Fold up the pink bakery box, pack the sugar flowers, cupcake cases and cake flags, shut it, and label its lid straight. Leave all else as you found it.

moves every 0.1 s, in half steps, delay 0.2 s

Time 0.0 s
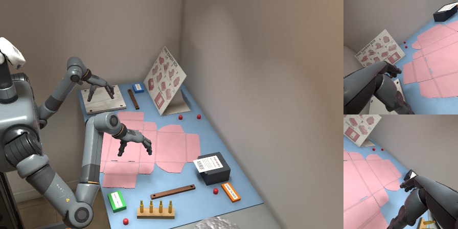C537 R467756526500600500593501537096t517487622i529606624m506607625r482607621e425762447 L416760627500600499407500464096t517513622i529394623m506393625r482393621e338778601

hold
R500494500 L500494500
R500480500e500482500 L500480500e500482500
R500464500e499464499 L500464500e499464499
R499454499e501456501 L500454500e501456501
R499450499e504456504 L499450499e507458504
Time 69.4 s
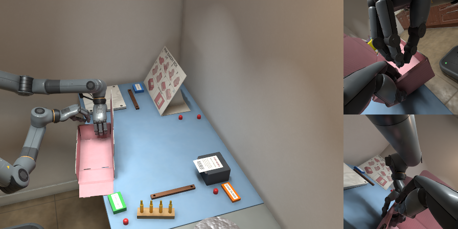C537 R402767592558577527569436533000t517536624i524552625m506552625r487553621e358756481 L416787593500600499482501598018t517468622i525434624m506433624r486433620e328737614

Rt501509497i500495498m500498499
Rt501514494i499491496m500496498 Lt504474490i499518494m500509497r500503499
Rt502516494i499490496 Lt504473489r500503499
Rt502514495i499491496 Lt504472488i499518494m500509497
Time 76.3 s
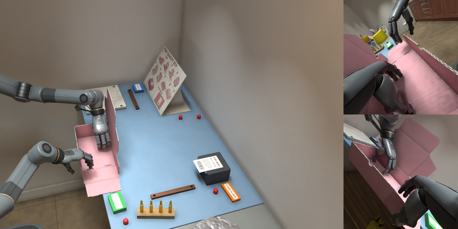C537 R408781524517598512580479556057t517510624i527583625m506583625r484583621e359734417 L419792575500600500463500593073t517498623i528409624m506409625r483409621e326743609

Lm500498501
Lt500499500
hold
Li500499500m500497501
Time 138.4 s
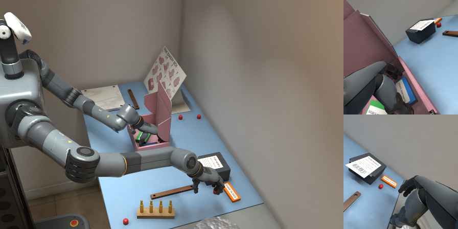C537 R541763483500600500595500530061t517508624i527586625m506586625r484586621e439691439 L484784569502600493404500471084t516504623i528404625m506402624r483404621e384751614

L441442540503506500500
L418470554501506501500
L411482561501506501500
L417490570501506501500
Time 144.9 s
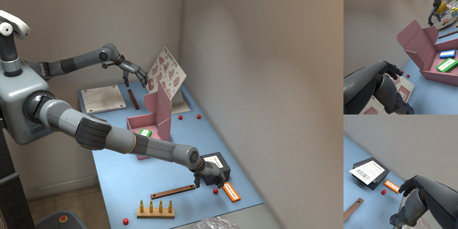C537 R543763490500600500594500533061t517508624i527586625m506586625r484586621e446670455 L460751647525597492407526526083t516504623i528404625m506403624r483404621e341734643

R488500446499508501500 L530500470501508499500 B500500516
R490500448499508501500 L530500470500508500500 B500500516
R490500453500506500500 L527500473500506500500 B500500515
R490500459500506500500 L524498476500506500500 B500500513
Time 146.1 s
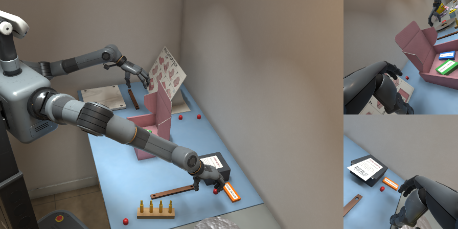C537 R541763486500600500595500531061t517508624i527586625m506586625r484586621e446664462 L462751644524597492408525529084t516504623i528404625m506403624r483404621e344731639

R499500490500502500500 L506498491500502500500
R499502493 L503498494
hold
hold
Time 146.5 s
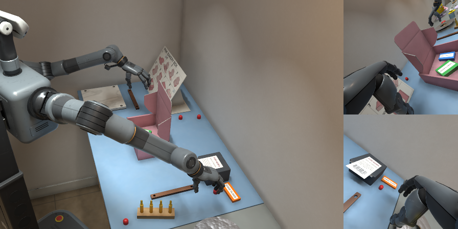C537 R541763484500600500595500530061t517508624i527586625m506586625r484586621e446664462 L463751643524597492408525530084t516504623i528404625m506403624r483404621e346731639

R499498501
L499500501
hold
hold
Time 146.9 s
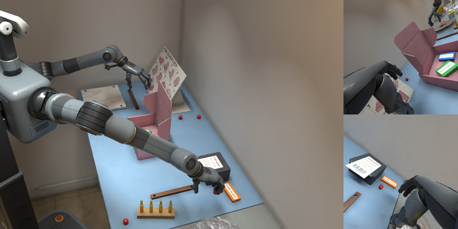C537 R541763483500600500595500530061t517508624i527586625m506586625r484586621e446664462 L464751642524597492408525530084t516504623i528404625m506403624r483404621e346731639

R536512527496496499500
R568522553490490496500
R582528565487490496500
R585528565489490494500
R584526563489490494500 L500500500
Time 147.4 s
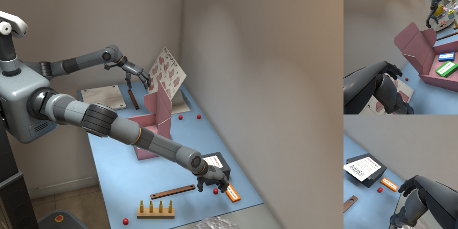C537 R550767490501600496594500534061t517508624i527586625m506586625r484586621e455672467 L463751642524597492408525530084t516504623i528404625m506403624r483404621e346731639

R580522559489490494500
R548514536493494496500
R516504513497498497500
R503498500
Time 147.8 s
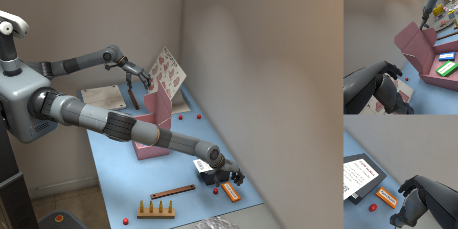C537 R567772503504599488591501541061t517508624i527586625m506586625r484586621e465685478 L464751643524597492408525530084t516504623i528404625m506403624r483404621e346731639

hold
hold
hold
Re496512490
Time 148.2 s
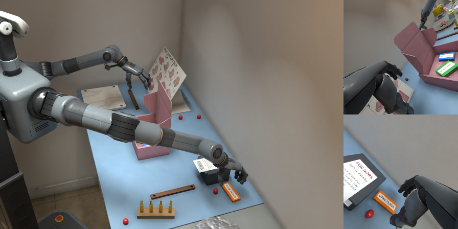C537 R568772503505599488591500541061t517508624i527586625m506586625r484586621e466685479 L463751642524597492408525530084t516504623i528404625m506403624r483404621e346731639

Re494524483
Re493522484
Re494522486
Re494524486
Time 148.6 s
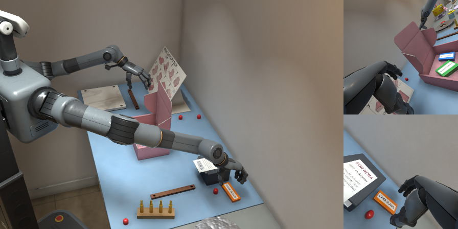C537 R568773503505599488591500541061t517508624i527586625m506586625r484586621e465689476 L464751643524597492408525530084t516504623i528404625m506403624r483404621e346731639

Re494524486
Re493528487 Le501502501
Re490534487
Re491540489
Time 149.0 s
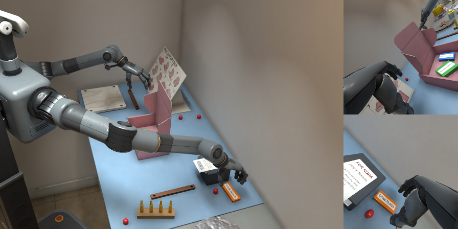C537 R568773503506599487591500541061t517508624i527586625m506586625r484586621e463693474 L464751642524597492408525530084t516504623i528404625m506403624r483404621e346731639

Re491540492
Re491544494
Re489550497
Re487558501
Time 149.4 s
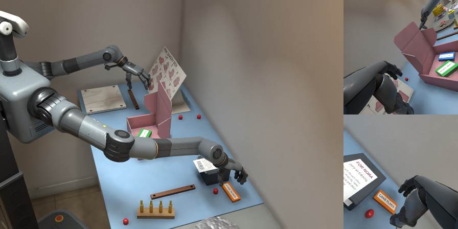C537 R568773503505599488591500541061t517508624i527586625m506586625r484586621e461701472 L464751642524597492408525530084t516504623i528404625m506403624r483404621e346731639

R500500500e490556507
Re490554513
R499500501e490558521
Re492558528
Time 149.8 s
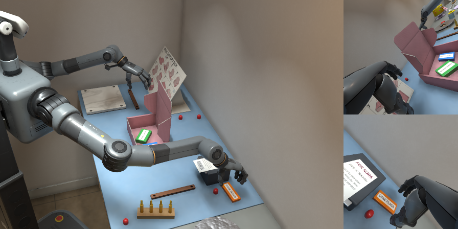C537 R568772503506599488591500541061t517508624i527586625m506586625r484586621e459716473 L464751642524597492408525530084t516504623i528404625m506403624r483404621e346731639

Re492556534
R500500500e495550540
Re496546547
Re497540551
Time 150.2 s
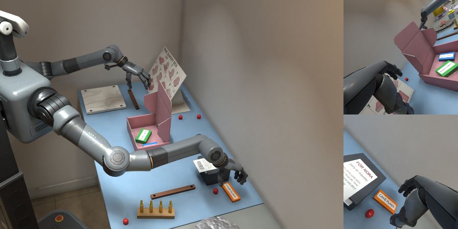C537 R568772503506599488591500541061t517508624i527586625m506586625r484586621e457725478 L464751642524597492408525530084t516504623i528404625m506403624r483404621e346731639

R499502501e499526538
Re500510517
hold
hold
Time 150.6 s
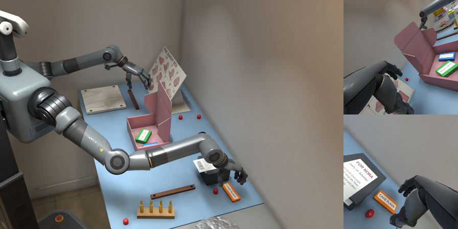C537 R568773503506599488591500541061t517508624i527586625m506586625r484586621e456733487 L464751642524597492408525530084t516504623i528404625m506403624r483404621e346731639

hold
R509524511
R517550523
R519560524499500501500
